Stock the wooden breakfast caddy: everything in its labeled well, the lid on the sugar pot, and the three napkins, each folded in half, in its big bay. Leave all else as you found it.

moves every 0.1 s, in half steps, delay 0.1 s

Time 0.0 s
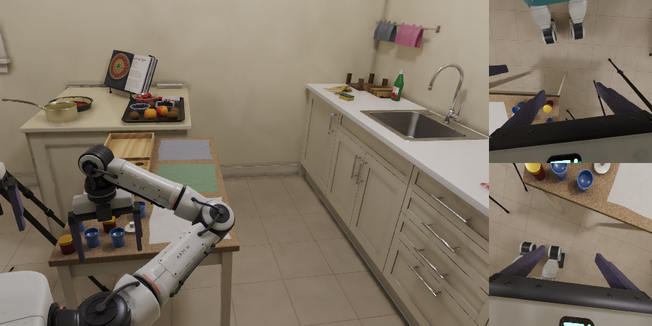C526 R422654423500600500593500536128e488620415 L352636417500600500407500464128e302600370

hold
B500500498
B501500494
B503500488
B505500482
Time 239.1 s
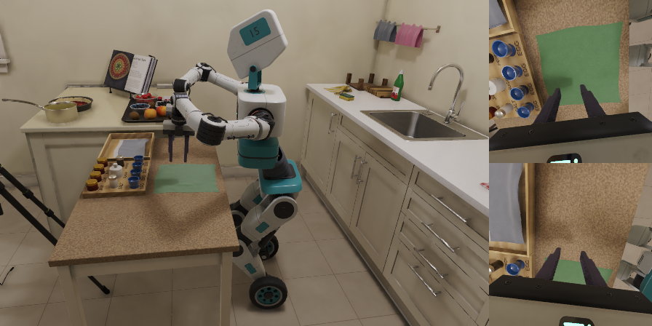C526 R430661638495600500599505514050e450591713 L438661579494600500599506514050e478600515

R535512445501500492500 L533512444501502492500
R532516452 L530516450499502494500
R527520459500502498500 L525520457
R520522466 L520522466500500498500
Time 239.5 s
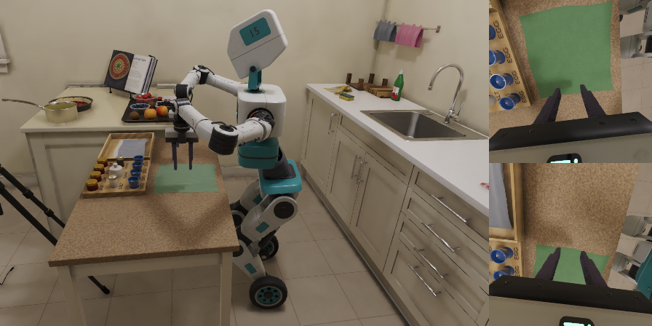C526 R437664626500600500599500514050e448593701 L445665567499600500599501513050e489605507

R516520473 L516520473
R511514480 L511514480
R508508488 L506508489
R503504495
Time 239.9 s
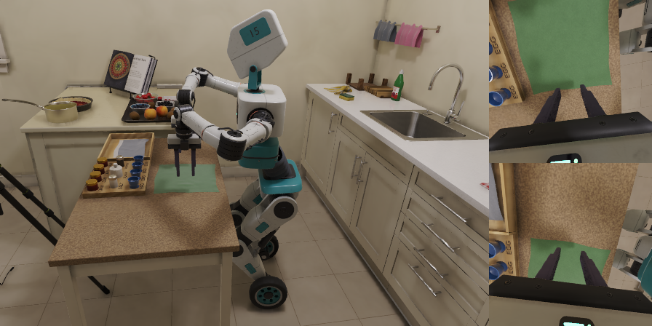C526 R440668620500600501599500513050e447594695 L448668561500600500599500513050e496608504

L500500498
hold
hold
R500504500 L500506500
R500512500 L500512500
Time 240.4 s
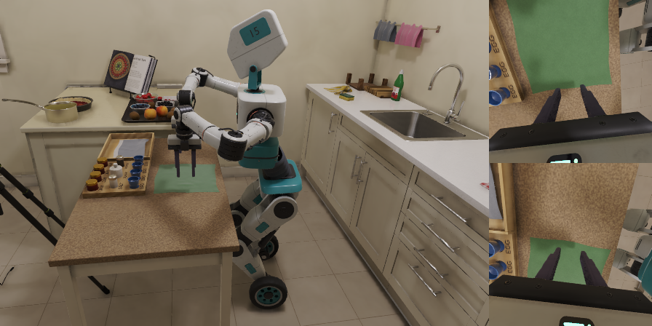C526 R441669620500600500599500513050e447595695 L449668561500600500599500513050e497608503

R500522498 L500522500
R502530498 L500530500500502500500e500504500
R502536498 L500536498e498502502
R500538500500502500500 L498538498
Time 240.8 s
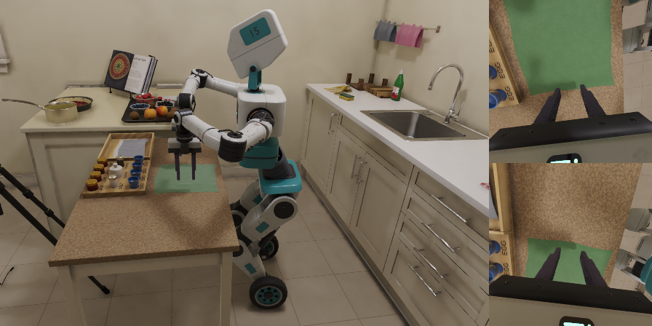C526 R441673620500600500599500513050e446597694 L449673561500600500599500513050e497609503

R500536500 L498536500
R500532500 L500532500
R502526500 L500526500
R500522500 L502522500
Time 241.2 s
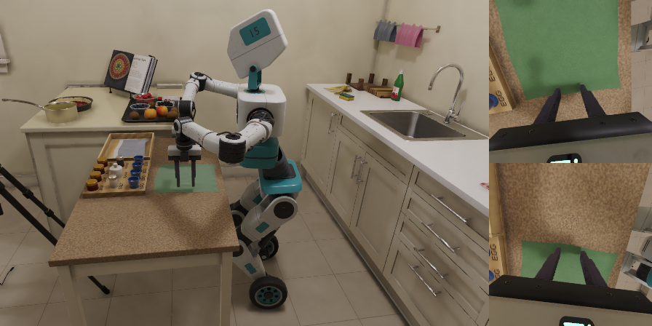C526 R441681620500600500599500512050e445601694 L448681561500600500599500512050e497611503

R500518500 L500518500
R500514500 L500512500
R500510500 L500508500
R500506500 L500508500
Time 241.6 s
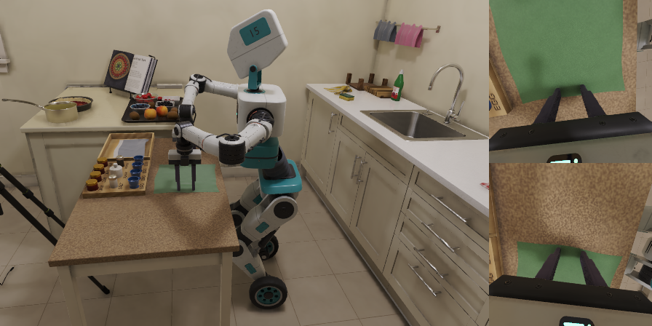C526 R441685620500600500599500512050e445603693 L448685561500600500599500513050e497612503

R500504498 L500506500
R500504498
hold
hold
R500504500500500500493 L500504500500500500493
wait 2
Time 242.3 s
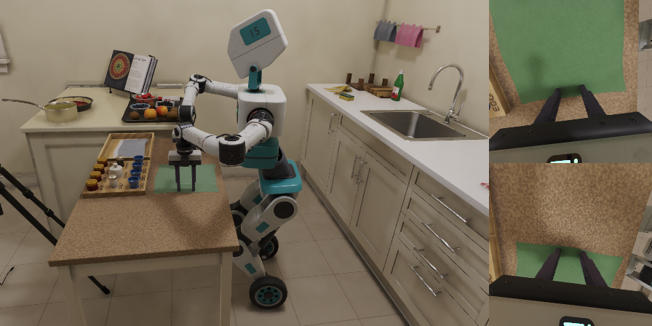C526 R441686620500600501599500512050e445603693 L448686561500600500599500513050e497612503

hold
hold
hold
R498504498498500500494 L500504500500500500494
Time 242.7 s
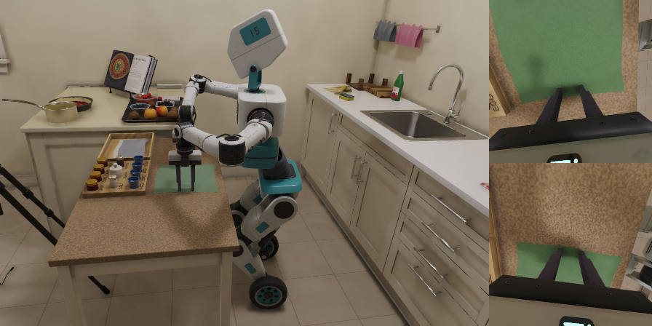C526 R441686620500600501599500512043e445603693 L448686561500600500599500513043e497612503

hold
R498504500500500500500
hold
R498504500500500500494 L498504500500500500494
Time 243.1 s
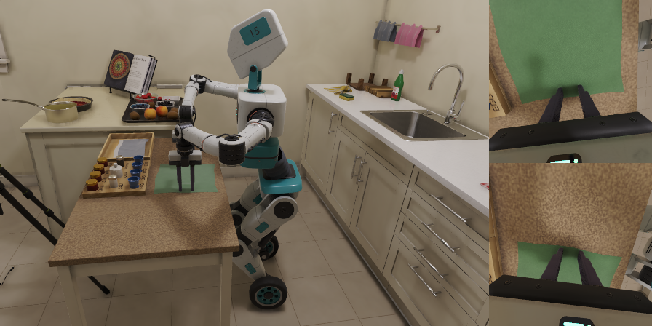C526 R441686620500600500599500512038e445603693 L448686561500600500599500513038e496612503

hold
hold
hold
R498504500500500500494 L500504500500500500494
hold
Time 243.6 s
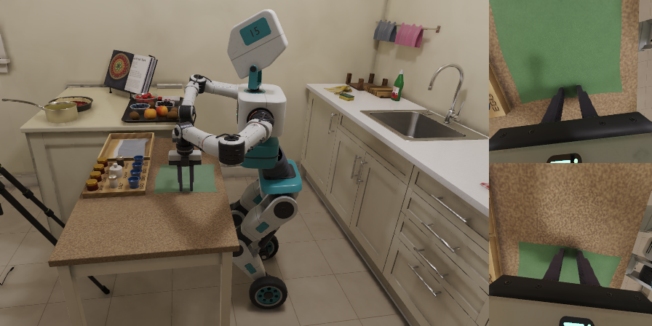C526 R441686620500600500599500512026e445603693 L448686561500600500599500513027e496612503

hold
hold
R500504500500500500494 L500504500502500500494
hold
hold
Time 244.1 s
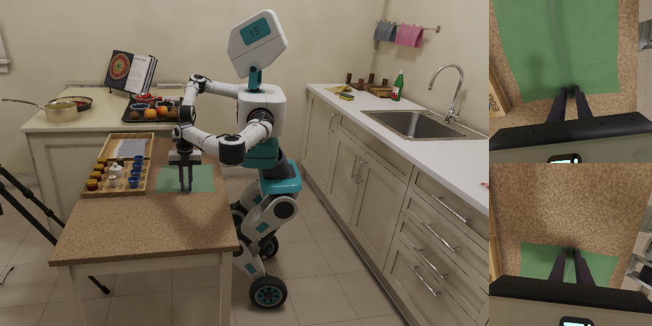C526 R441686620500600500599500512021e445603693 L448686561500600500599500513021e496612503

hold
R500504500500500500494 L500504500500500500494
hold
R498504500
hold
R498504500500500500495 L498504498500500500495
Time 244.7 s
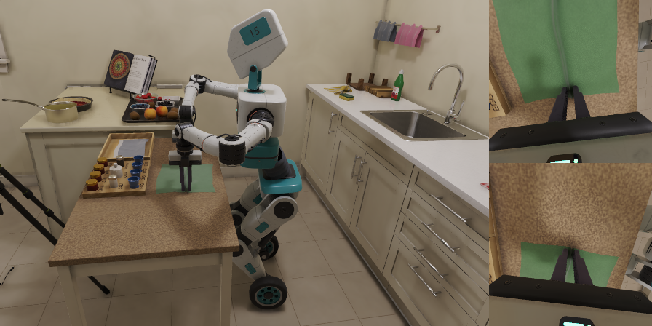C526 R441686620500600500599500512015e445603693 L448686561500600500599500513015e497613503

hold
hold
L500504500
R500504500500500500496 L500504500500500500496
hold
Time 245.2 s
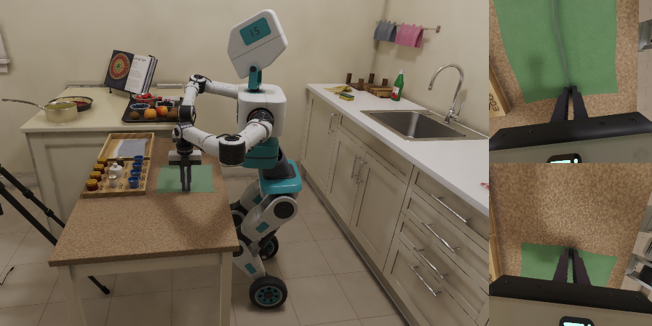C526 R441686620500600500599500512010e445603693 L448686561500600500599500513011e497613503

R500504500500500500504 L500504500500502500504
hold
R498504500500500500495 L500504500500500500495
hold
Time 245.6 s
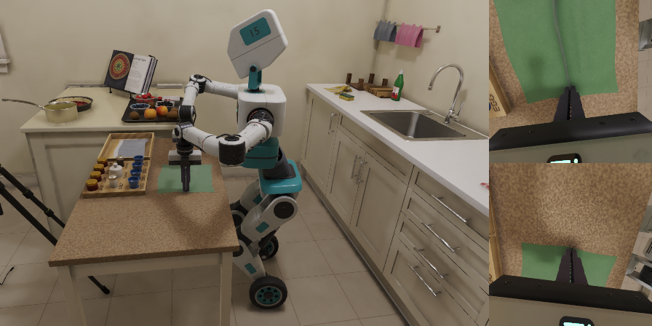C526 R441686620500600500599500512003e445603693 L448686561499600500599501512004e497613503

hold
R500504500
hold
hold
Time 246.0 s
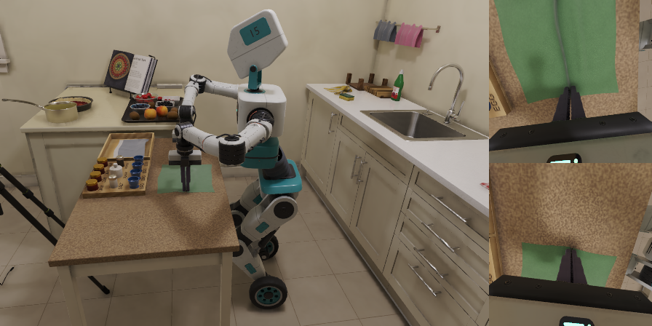C526 R441686620500600500599500512002e445603693 L448686561499600500599501512005e497613503

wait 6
R500502500 L502502500
R500500500 L502500500
R500494500 L502496500
R500488500 L500488500
R500482500e502486502 L500482500
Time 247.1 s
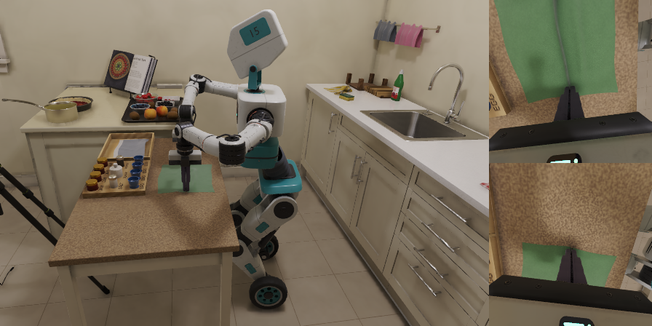C526 R441685620500600500599500512002e445603693 L448685561500600500599500512002e497613503

R500480500e504480499 L500480500
R498476502e504482499 L500476500
R498472502e503486504 L498470500
R498468502 L498468502
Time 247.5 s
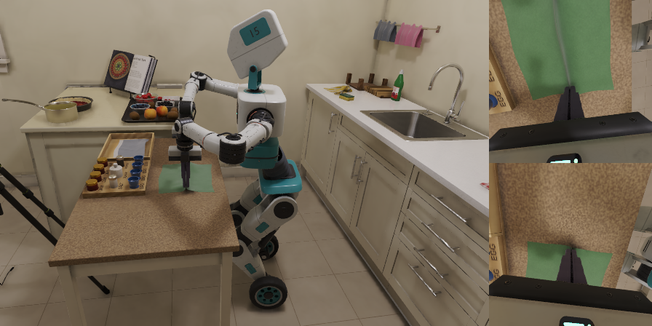C526 R441680620500600500599500512002e446599694 L448680561499600500599501512002e497611503

R499466504 L499466504500500498500
R499464504 L498466502
R499464504 L497464505
R497462505 L497462505
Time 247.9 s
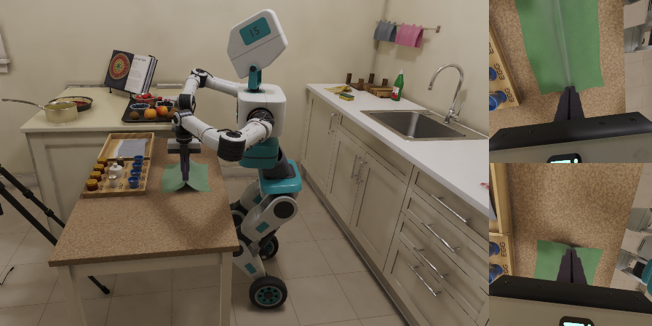C526 R441672621500600500599500512002e446596695 L448672561500600500599500512002e496609504

R497462505 L497462505
R497462505 L497462505
R497460505 L499462504
R499462506 L497462505
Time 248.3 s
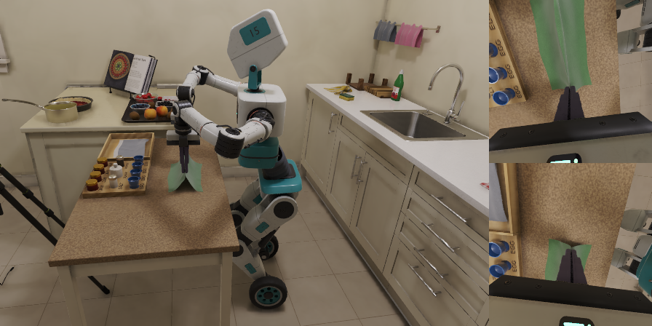C526 R440663622500600500599500512002e448592696 L447664562500600500599500512002e494606505

R497462507 L497462507e495478505
R493462509 L495462509
R492464514 L494464511
R491466518500500502500 L491468518500500502500
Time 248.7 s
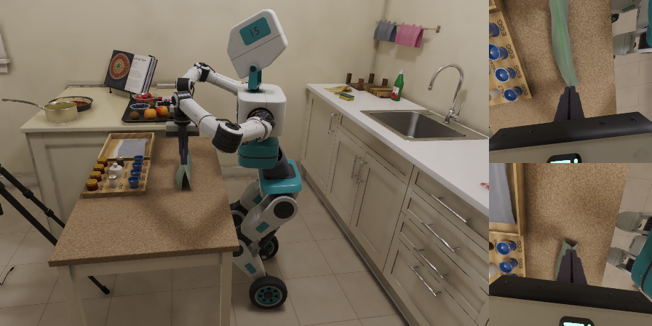C526 R439655623500600500599500512002e449589698 L446655564500600500599500512002e493602506

R488470522 L488468522
R484472527500498502500 L487470529498498502500
R481474534501498504500 L483474533499498504500
R479476540 L481478540
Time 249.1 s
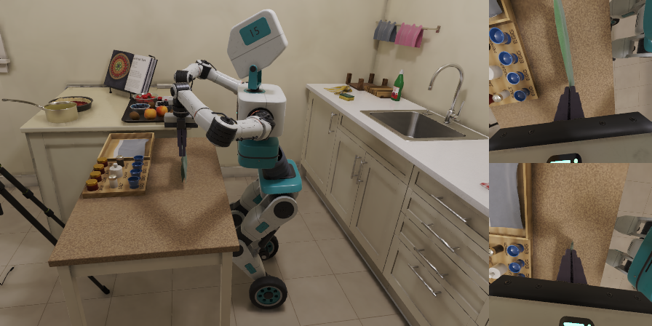C526 R436648629498600500599502513002e450586702 L444648570498600499599502513002e488598509

R477480543501498504500 L479480544501498506500
R472486550499498506500 L474486549499498506500
R471490554499500506500 L473490553499500506500
R468492558499500506500 L471492558499500508500
